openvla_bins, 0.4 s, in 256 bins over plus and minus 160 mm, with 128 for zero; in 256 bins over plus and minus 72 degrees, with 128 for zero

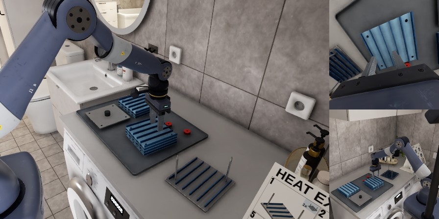R -31 56 925, -6 86 50, -51 -46 73, 48. Base. Camera 618, 5 -86 -51

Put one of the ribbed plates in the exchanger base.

116 124 142 128 124 126 110 128 128 128
